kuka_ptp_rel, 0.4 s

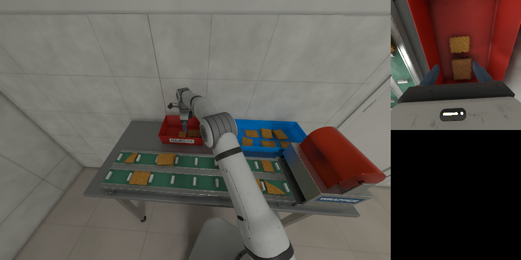R joints -51 57 49 0 74 115, 519 557 116, 0 0 -100, 90 43 0, 82. Torso joints 490. Base. Head 29 44. Camera -5 191 686, 63 36 -69, 49 -87 0

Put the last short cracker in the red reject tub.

PTP_REL {A1 5.46, A2 -12.50, A3 23.01, A4 -0.06, A5 -10.52, A6 -5.41}
